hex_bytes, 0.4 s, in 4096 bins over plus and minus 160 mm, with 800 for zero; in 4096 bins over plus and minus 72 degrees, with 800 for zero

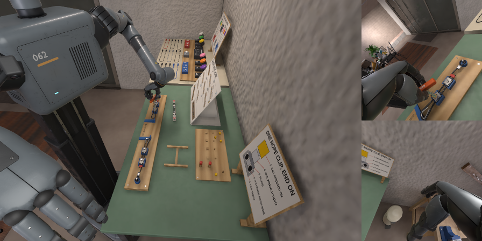R -164 262 106, 0 100 0, 88 0 -47, 96, tips 17 -13 122, 29 106 123, 6 107 125, -18 107 121. L -161 662 917, 0 100 -1, 93 0 -36, 13, tips 17 -31 123, 25 -61 125, 6 -61 124, -13 -40 66. Base. Camera 794, 1 68 73, 100 -2 0

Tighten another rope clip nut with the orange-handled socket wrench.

8008008008008008000008008008008008008008008008008008008007FF8047C9800800800FFF8057BF7ED7FC81A7FD8008127F38008007F3800800800
